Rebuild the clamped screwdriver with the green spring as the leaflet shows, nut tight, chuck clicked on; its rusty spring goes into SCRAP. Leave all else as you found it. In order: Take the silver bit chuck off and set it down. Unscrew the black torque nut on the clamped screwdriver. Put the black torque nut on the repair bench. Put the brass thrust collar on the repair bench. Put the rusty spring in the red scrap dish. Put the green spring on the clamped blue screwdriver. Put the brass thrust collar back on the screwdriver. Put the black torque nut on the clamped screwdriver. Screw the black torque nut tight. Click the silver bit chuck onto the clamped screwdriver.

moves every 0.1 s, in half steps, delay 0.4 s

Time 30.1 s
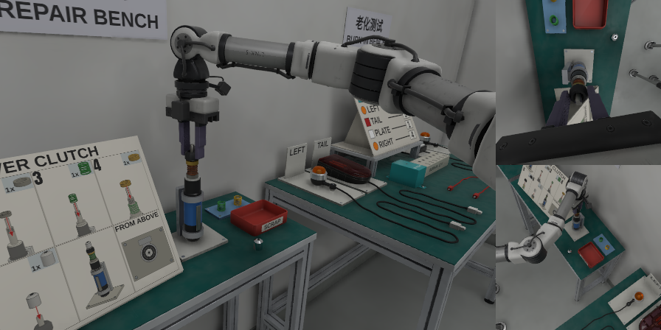C519 R471563431500600500592500462031e554513396

R502498498500384498500
R504498498500382498500e496512502
R504498498500382496500
R504498498502384496500
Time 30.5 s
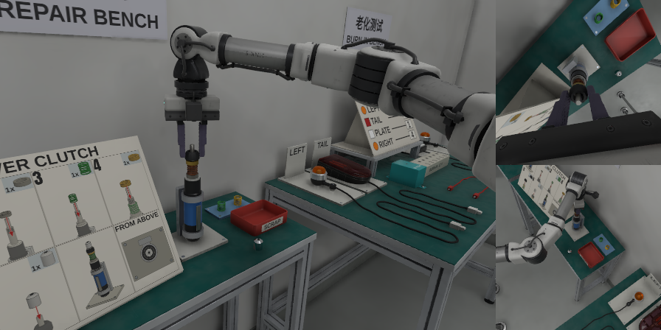C519 R471563431499600500590501544031e555514396

R504498498502384498500
R504498500502384498500
R504498500502384498500
R504498500502382498500
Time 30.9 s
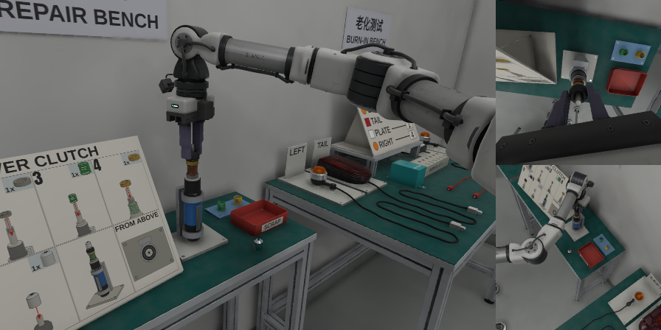C519 R471563431499600500525501597031e554516397

R504498500502382498500
R504498500502384498500
R504498502500384498500
R502498502500384498500
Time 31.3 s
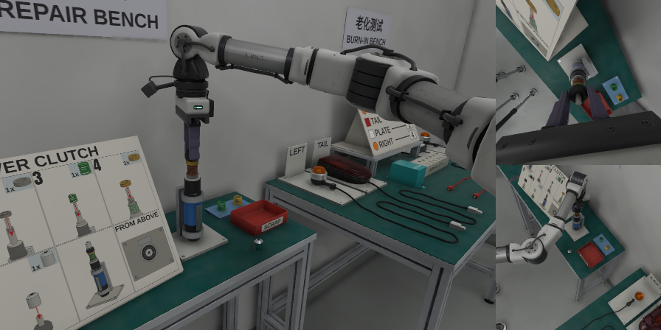C519 R471563431499600500444500583031e554517397

R502498502500384498500
R502498502502384498500
R502498502502384498500
R502498502500394498510
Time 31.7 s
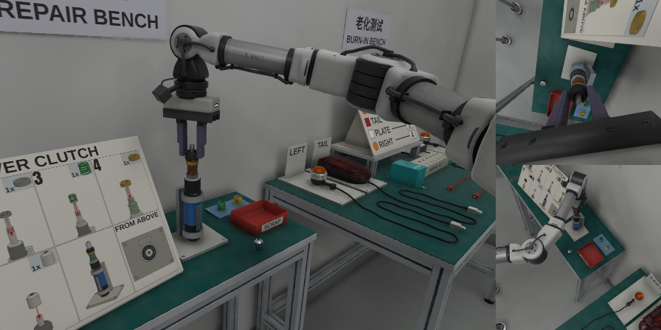C519 R471563431500600500401500512031e554517397

R500498502500434498500
R500498500502474498500
hold
hold
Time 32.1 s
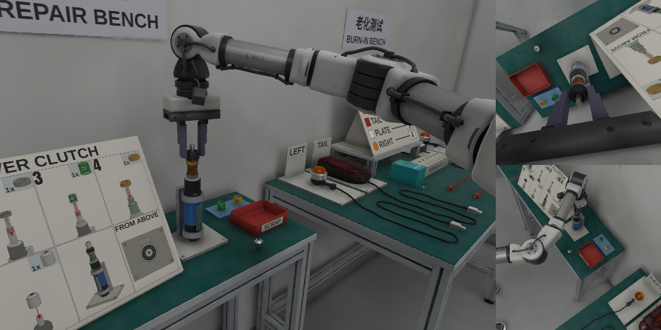C519 R471563431499600500426499433031e554517397

R500500500
hold
hold
hold
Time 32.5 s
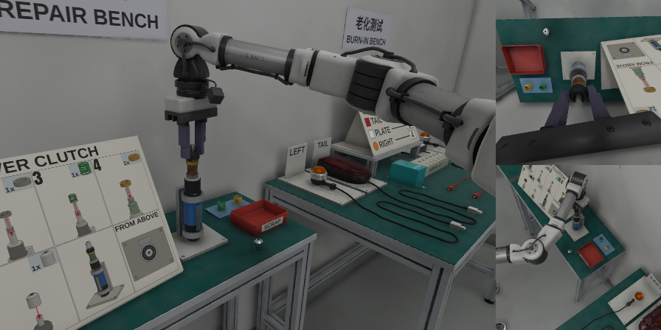C519 R471562431500600500441500420041e554517397

R500500500500548500500
R500500500500596502500
R500500500500614502500e498504502
R500500500500614502500
R500500500500614502500
